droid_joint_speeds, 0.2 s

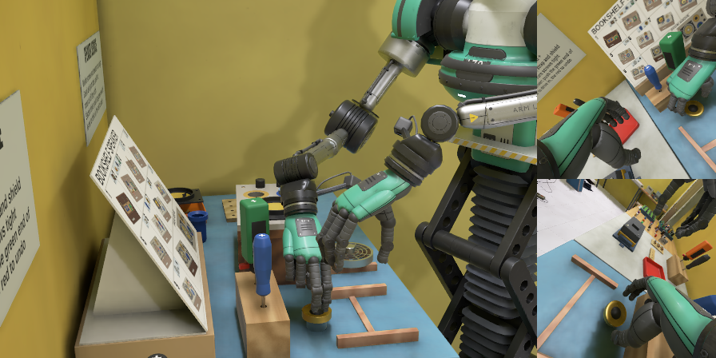R joints 36 11 -44 72 50 -61 -34, 504 28 66, 0 0 -100, 41 91 0, 64, tips 15 7 125, 24 86 126, 6 86 126, -10 40 66, -21 39 59. L joints 85 56 -98 99 69 -43 26, 542 186 204, 0 0 -100, -90 44 0, 56, tips 15 -11 124, 21 -82 125, 4 -82 125, -13 -83 122, -28 -84 109. Torso joints 372. Base. Camera 1107 858 593, -50 -81 -30, -85 53 -2

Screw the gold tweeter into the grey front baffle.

[-0.01, -0.04, -0.01, -0.11, 0.01, 0.08, -0.07, 0.32, 0.000, 0.000, 0.000, 0.000, 0.000, 0.000, 0.000, 0.000, 0.000, 0.000, 0.000, 0.000, 0.000, 0.000, 0.000, 0.00, 0.00, 0.00, 0.00, 0.00, 0.00, 0.01, 0.42, 0.000, 0.000, 0.000, 0.000, 0.000, 0.000, 0.000, 0.000, 0.000, 0.000, 0.000, 0.000, 0.000, 0.000, 0.000, 0.000, 0.000, 0.000, 0.00]
